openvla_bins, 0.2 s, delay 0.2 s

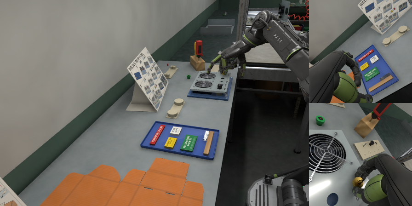R 478 -211 1646, 7 87 48, -24 -45 86, 20, tips 15 30 124, 24 64 125, 6 65 126, -10 43 56, -22 41 51. L 300 -117 944, 8 88 47, 93 11 -36, 61, tips 14 -6 125, 19 -31 88, 4 -132 119, -9 -33 68, -19 -34 62. Base. Camera 690, -7 -88 -47

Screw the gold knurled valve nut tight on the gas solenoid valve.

128 129 128 133 199 166 13 128 128 128 128 128 128 128 128 128 128 128 128 128 128 128 128 128 128 128 128 128 162 128 128 128 128 128 128 128 128 128 128 128 128 128 128 128 128 128 128
